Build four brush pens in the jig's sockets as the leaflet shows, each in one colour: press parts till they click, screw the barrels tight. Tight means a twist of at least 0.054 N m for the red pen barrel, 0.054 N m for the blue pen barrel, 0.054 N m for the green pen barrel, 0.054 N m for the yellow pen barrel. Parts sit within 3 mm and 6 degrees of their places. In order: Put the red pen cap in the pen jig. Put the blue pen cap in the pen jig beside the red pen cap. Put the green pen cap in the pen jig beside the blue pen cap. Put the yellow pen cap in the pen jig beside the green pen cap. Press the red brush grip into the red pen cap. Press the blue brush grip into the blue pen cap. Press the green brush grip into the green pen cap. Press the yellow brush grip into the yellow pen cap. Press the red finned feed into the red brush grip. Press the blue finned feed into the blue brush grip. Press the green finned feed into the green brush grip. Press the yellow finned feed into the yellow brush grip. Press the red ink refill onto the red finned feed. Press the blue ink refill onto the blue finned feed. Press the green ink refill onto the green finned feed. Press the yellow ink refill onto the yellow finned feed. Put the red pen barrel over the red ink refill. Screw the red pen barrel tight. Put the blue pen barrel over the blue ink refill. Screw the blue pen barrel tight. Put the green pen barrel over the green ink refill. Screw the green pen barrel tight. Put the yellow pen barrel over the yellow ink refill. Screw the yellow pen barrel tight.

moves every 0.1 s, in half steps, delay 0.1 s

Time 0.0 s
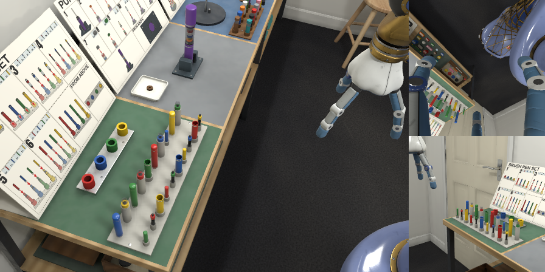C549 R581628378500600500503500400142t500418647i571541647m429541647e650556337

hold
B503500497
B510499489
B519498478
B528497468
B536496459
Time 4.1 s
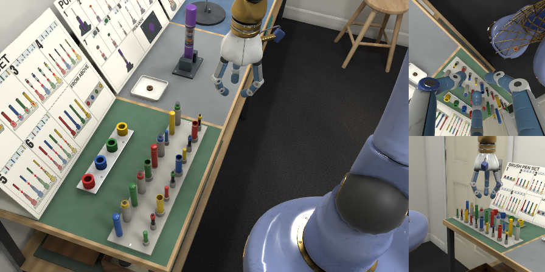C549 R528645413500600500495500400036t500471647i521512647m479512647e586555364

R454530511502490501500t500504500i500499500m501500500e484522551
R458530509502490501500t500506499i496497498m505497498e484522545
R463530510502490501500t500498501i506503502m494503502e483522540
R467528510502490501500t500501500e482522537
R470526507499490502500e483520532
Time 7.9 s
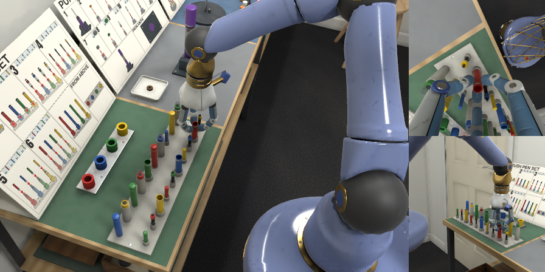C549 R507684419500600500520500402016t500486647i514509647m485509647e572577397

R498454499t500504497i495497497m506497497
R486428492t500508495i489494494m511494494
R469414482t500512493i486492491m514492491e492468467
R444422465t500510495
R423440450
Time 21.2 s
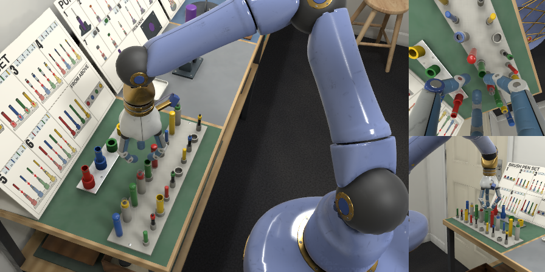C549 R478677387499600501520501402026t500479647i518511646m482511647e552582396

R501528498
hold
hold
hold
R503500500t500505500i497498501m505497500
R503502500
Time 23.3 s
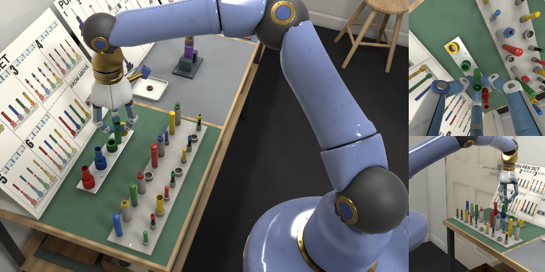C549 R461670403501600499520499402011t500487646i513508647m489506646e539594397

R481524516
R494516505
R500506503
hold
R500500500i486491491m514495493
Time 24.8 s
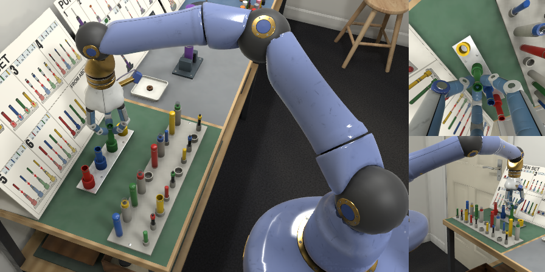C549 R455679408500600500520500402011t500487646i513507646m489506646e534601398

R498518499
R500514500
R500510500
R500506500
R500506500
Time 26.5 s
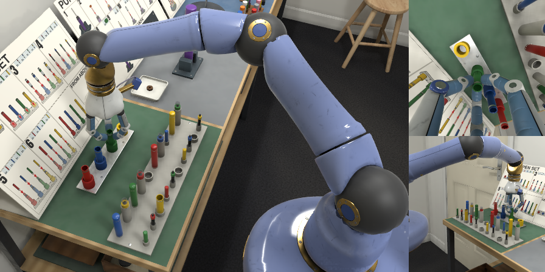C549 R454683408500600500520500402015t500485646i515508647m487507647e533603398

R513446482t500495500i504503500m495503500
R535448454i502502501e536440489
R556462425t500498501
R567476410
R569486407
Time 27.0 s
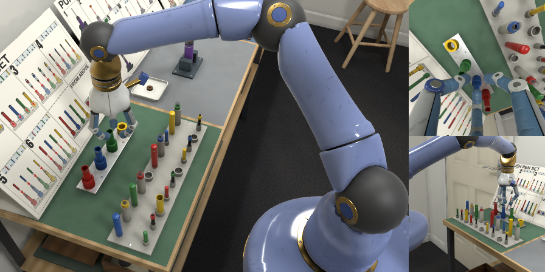C549 R461673399499600501520501402026t500479646i519511646m482510646e540591396

R572494407
R573500405
R572508407
R569516411e526460472
R557532423e510474477
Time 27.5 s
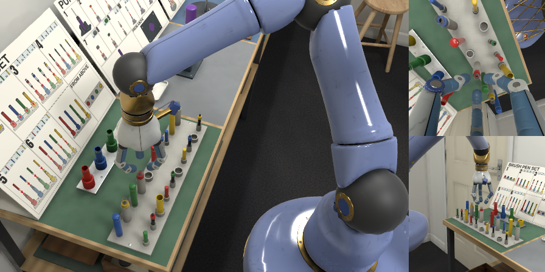C549 R479672375499600501520501402026t500479647i518511647m482510647e552577391

R544548441e494492488
R524552468e484508501
R508546489e481516508
R501528498e487512508
hold
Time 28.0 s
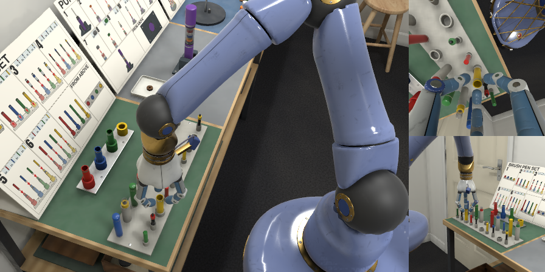C549 R488682363500600501520501402026t500479647i518511647m482510647e551575388

hold
hold
R500502500t500503500i498498500m502499500
Rt500506500i496497500m504498500
Ri496497500
Rt500506500i495498500m504497500
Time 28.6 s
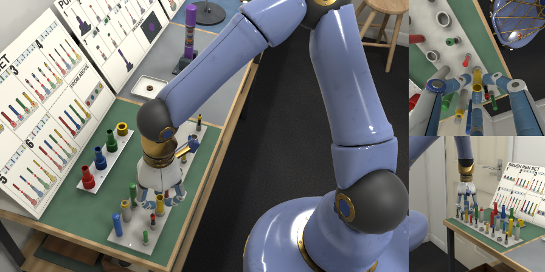C549 R488684363500600500520500402022t500482647i517510647m483510647e550576389

Rt500506500i495498500m504497500
R500498500t500506500i495497500m504497500
R500480500t500503498i497498498m504498498
R499458502t500506496i491495495m509495495
R496432512t500510494i487492491m514492491
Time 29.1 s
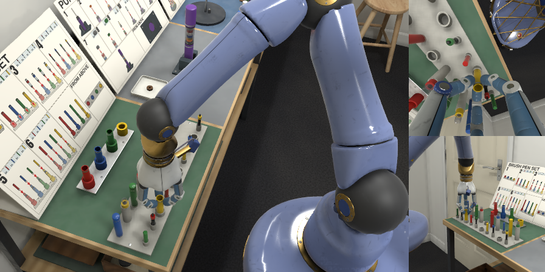C549 R488684363500600500520500402013t500488648i513508648m486508648e551575388

R488416526t500510494i486492491m514492491
R476418549m514493492
R463432570
R455456586
R451474596t500509496
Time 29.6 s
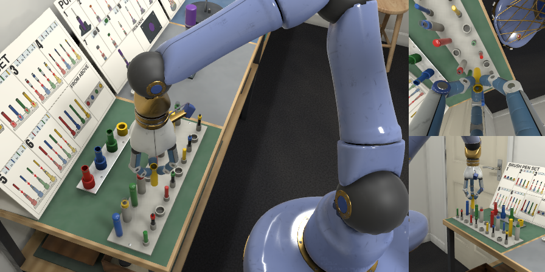C549 R484664372500600500520500402010t500488646i512507646m488506646e558572388

R450490600
R450502600
R450512600
R450520600e457550520
R451530598e452554517
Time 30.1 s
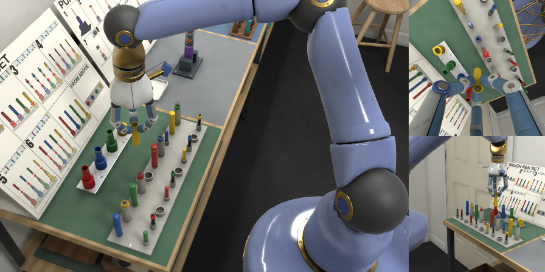C549 R471661397500600499520499402011t500488646i512507646m488506646e551583396

R455536594
R461542583
R467544568
R478542543i486494493m514495493
R488536523
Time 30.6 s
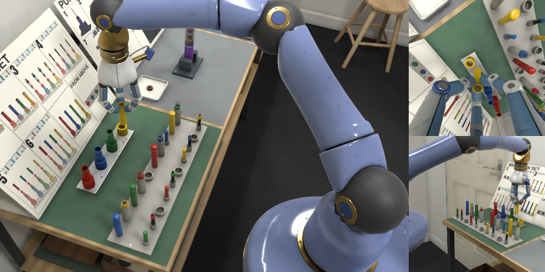C549 R461670419501600499520499402011t500488646i512507646m488506646e539598400

R496522509
hold
hold
hold
R502504501
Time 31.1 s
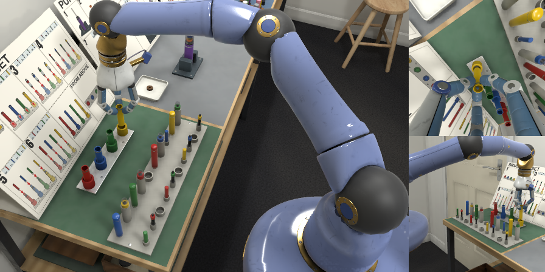C549 R459675422500600500520500402011t500488646i513507646m488507646e537602401

R502506501
R500510500
R500510500
R500512500
R499512502
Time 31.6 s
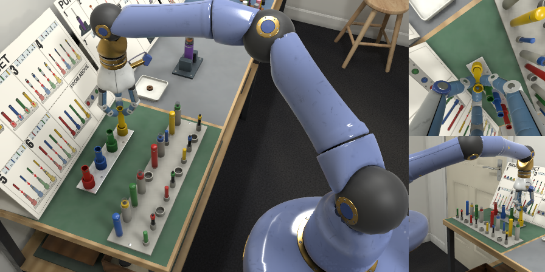C549 R459677422500600500520500402011t500489646i513507646m488507646e537603401

R499514502
R500518500
R500520500
R500518500
R500514500i485494492
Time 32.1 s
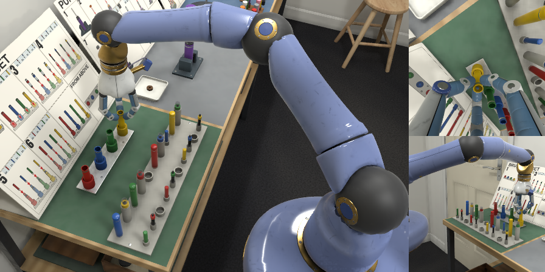C549 R459681422500600500520500402011t500489646i513507646m488507646e537605402

R500508500
R500506500
R500508500
R502510501
R502510501
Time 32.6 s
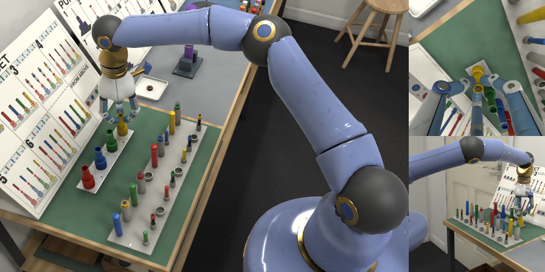C549 R459683422500600500520500402010t500489646i512507646m488507646e537606402

R500512500
R500512500
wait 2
R500506500t500504498i493497497m507497497
R500502500t500499500i499500500m501500500
R500500500i501500500m499500500
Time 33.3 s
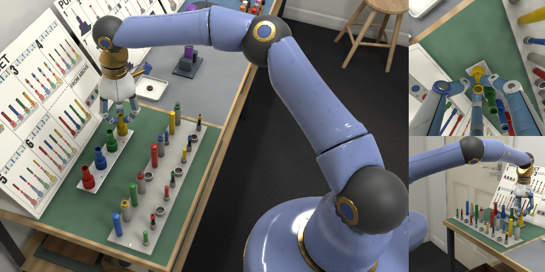C549 R459684423500600500520500402011t500488646i513507646m487507646e537606402

R500496500t500499500i501501500m499501500
R500492500t500498500i501501500m498501500
R501486498t500497500i502501500m498501500
R504466495t500493500i505503500m495503500
R505450486i504502500m497502500
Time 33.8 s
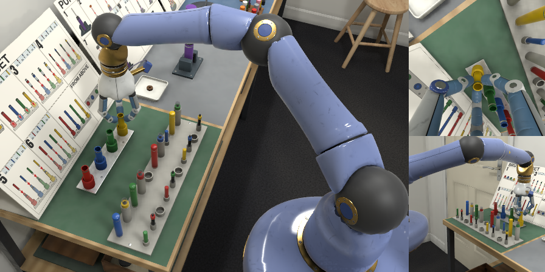C549 R459682422500600500520500402018t500485646i515509647m485509647e537605402

R515450456
R528460426t500498500e536438489
R536474405e539434484
R539484402
R539492402
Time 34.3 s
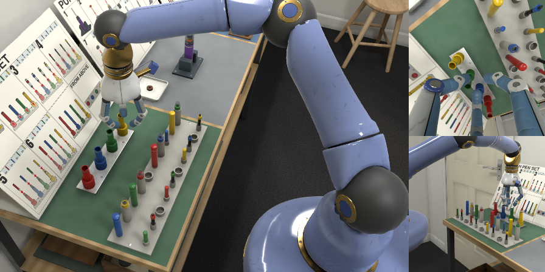C549 R465671406499600501520501402026t500479646i519511647m482510647e544593399

R540496400
R538502399
R536510405
R529528424
R520544450
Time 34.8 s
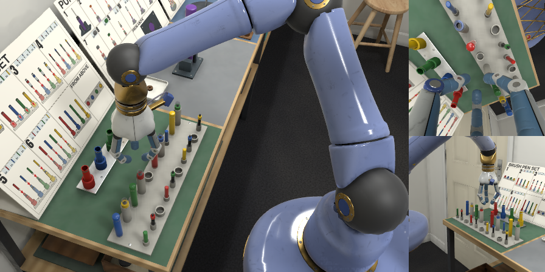C549 R475672382500600501520501402026t500479646i519511647m482510647e550581394

R509548474
R503542492
R501524498
hold
hold
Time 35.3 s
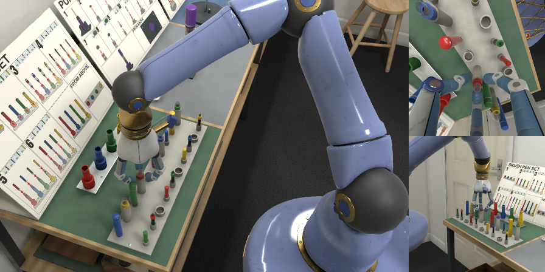C549 R476682377500600500520500402026t500479646i519511647m482510647e548584395

hold
R500502500t500502500i498499500m502499500
Rt500504500i496498500m504498500
Rt500504500i496498500
Rt500504500i496497500m504497500
Rt500504500i496497500m504497500
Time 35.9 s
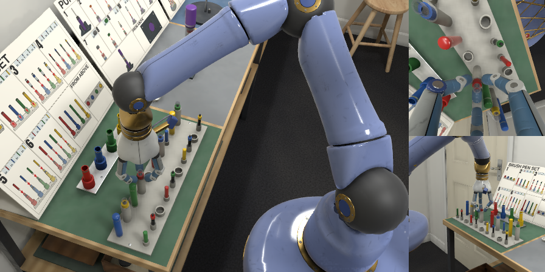C549 R476682377500600500520500402019t500483646i515509647m485509647e548584395

R500496500t500504500i495497500m504497500
R500480500t500504500i495498500m501500500
R500458500t500501499i497499498m504498498e512478487
R500430500t500504497i493496495m508496495e520468480
R492410501t500507496i490493493m513493493e518468479
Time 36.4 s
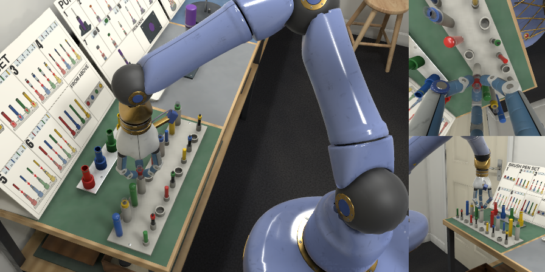C549 R476676377500600500520500402013t500485647i512507647m487507647e549582394

R462416504t500508496i489494494
R425436507i490494495
R400462507m510495495
R394480508
R400496507
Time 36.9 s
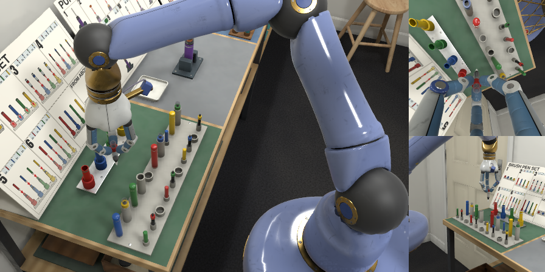C549 R461659378500600500520500402011t500486646i512506646m488506646e543581390

R414508505
R442520504
R469526502
R488518503
hold
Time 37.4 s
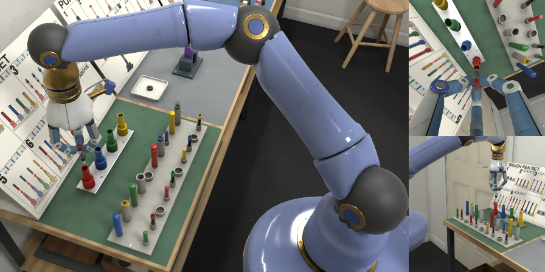C549 R445662379501600500520499402011t500486646i511506646m488506646e526592386

R500500500
hold
hold
R501504496
R500508493
R501512496
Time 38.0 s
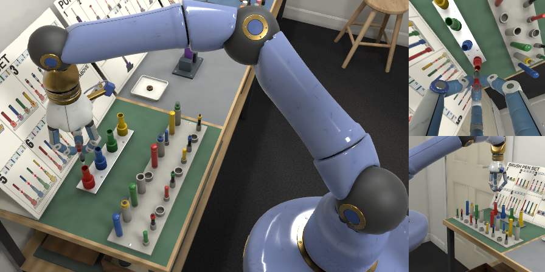C549 R445663379500600500520500402011t500486646i511506646m488506646e526593386

R501518498
R502528501
R502534501
R502538501
R502538501
